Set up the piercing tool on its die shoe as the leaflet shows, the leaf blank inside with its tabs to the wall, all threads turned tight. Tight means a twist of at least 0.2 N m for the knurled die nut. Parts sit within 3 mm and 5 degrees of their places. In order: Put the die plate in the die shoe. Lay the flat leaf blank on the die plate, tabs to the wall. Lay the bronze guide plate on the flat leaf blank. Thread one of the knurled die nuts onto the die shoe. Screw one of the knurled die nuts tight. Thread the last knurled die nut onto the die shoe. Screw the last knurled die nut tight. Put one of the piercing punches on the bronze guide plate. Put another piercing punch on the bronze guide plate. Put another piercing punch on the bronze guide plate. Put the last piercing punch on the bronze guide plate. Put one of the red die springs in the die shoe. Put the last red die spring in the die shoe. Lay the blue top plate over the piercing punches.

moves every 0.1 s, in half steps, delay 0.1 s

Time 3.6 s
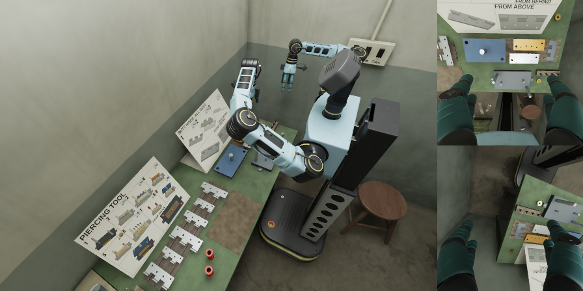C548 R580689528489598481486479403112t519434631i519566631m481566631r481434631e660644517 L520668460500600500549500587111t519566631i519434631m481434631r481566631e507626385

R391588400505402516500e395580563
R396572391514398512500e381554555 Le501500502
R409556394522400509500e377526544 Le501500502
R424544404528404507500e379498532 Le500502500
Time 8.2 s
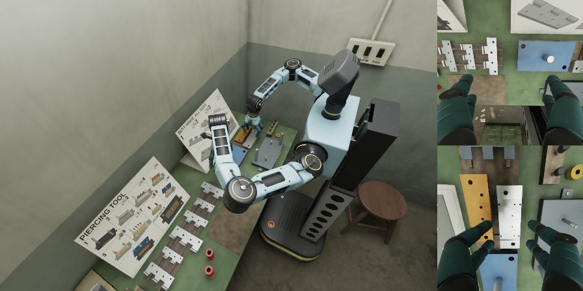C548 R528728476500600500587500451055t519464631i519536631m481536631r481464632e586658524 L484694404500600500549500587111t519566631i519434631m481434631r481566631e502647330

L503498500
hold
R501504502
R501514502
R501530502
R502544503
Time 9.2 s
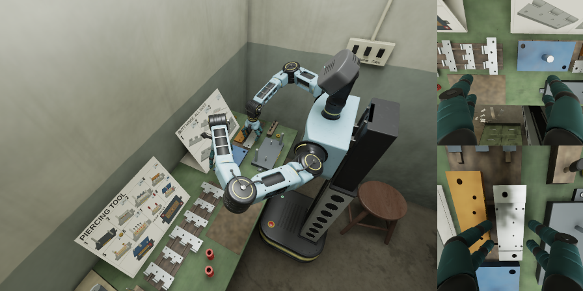C548 R528738477500600500587500450055t519464631i519536631m481536631r481464632e586662524 L484694404500600500549500587111t519566631i519434631m481434631r481566631e502647330

R503530500
hold
hold
hold
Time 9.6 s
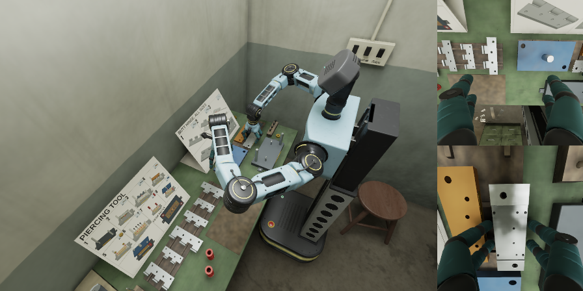C548 R528742477500600501587501450054t519465631i519536631m481536631r481466631e585665523 L485694404500600500549500587111t519566631i519434631m481434631r481566631e502647330

Rt500498500
Rr500497500
Rr500497499
R500502500499498498500
Rt500504500i500495500m500495500r500504500
Rt500505500
R500502500499500498500t500505500i500495500m500495500
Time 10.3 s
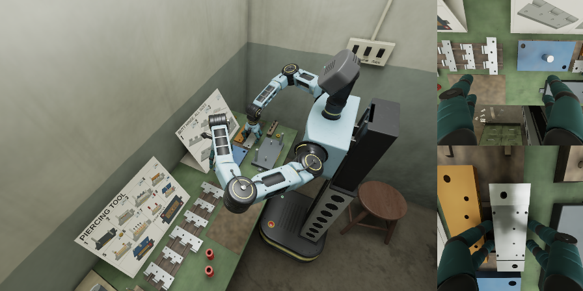C548 R528743477500600500587500451051t519467631i519534631m481534631r481467631e585665523 L484694404500600500549500587111t519566631i519434631m481434631r481566631e502647330

Rt500501500i500499500m500499500r500501500
Rt500512497i500479495m500479495r500519495
Rt500525492i500461485m500461485r500537486
R503498500t500533487i500451475m500451475r500547476
R503488500
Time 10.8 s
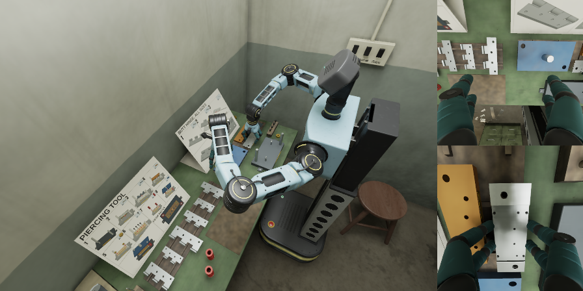C548 R528743477501600500587499451046t519470631i519532631m481532631r481470631e585665523 L484694404500600500549500587111t519566631i519434631m481434631r481566631e502647330

R503472500t500530488i500453477m500453477r500545478
R508444497t500529489i500455479m500455479r500543479
R514418492t500528490i500456480m500456480r500542480
R538400481i500457480m500457480r500541481
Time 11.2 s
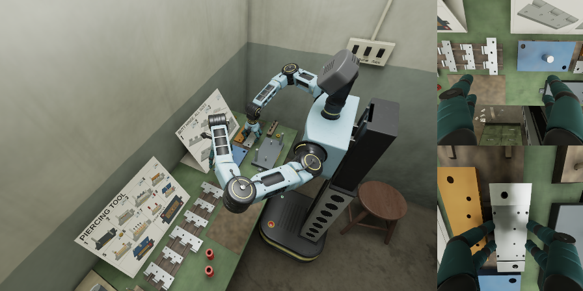C548 R528740477501600500587499451045t519471630i519532631m481532631r481470631e585664524 L484694404500600500549500587111t519566631i519434631m481434631r481566631e502647330

R558400471t500527490i500457481m500457481
R569418465r500540482
R567442466
R555464473
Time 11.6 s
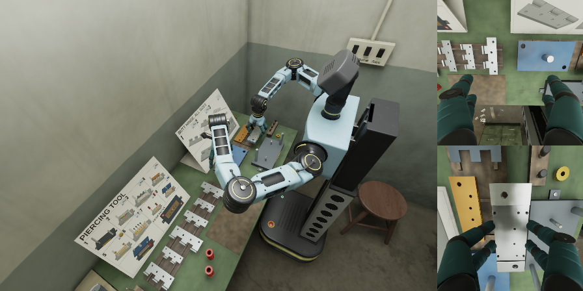C548 R536725473500600500587500451045t519471630i519532631m481532631r481470631e590658526 L484694404500600500549500587111t519566631i519434631m481434631r481566631e502647329

R544476479
R546476475
R553472464
R560460447e494478495
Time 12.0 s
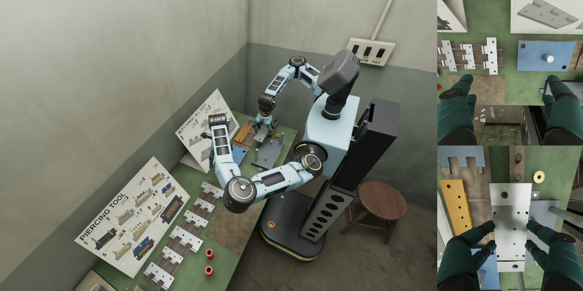C548 R544721469500600500587500451045t519470630i519532631m481532631r481470631e593656527 L484694404500600500549500587111t519566631i519434631m481434631r481566631e502647330

R556452435e476472488 Le501494502
R539452435e464472480
R516460445e459480479
R498470454e459488479
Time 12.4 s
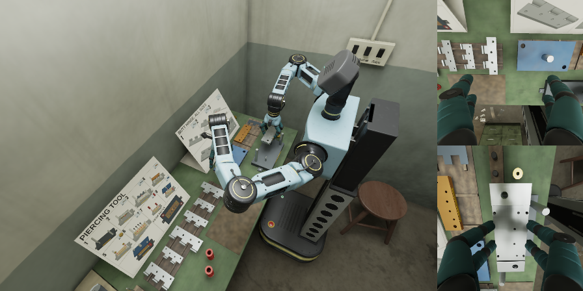C548 R553714460500600500587500451045t519471630i519532631m481532631r481470631e590653526 L485694404500600500549500587111t519566631i519434631m481434631r481566631e502646330

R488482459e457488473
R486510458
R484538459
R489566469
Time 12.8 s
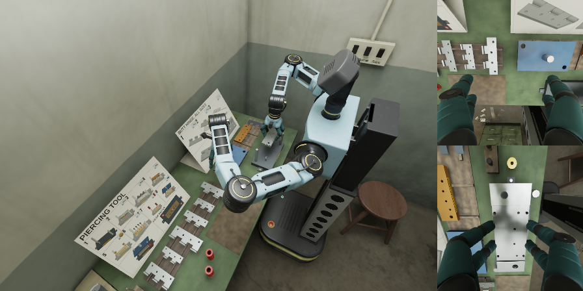C548 R551712452501600500587499451045t519470630i519532631m481532631r481470631e583651521 L484694404500600500549500587111t519566631i519434631m481434631r481566631e502646330

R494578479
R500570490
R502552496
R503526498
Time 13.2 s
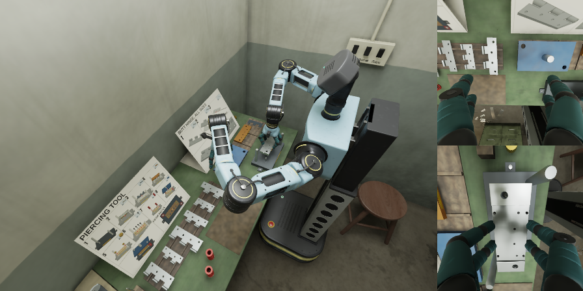C548 R549724448501600500587499451045t519471630i519532631m481532631r481470631e577657518 L484694404500600500549500587111t519566631i519434631m481434631r481566631e502646330

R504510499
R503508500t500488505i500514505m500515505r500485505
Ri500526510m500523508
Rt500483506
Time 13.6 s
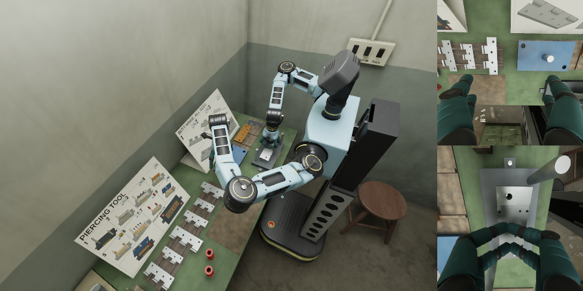C548 R549727448501600500587499451000t519489625i519503622m481506624r481494624e576658518 L484694404500600500549500587111t519566631i519434631m481434631r481566631e502646330

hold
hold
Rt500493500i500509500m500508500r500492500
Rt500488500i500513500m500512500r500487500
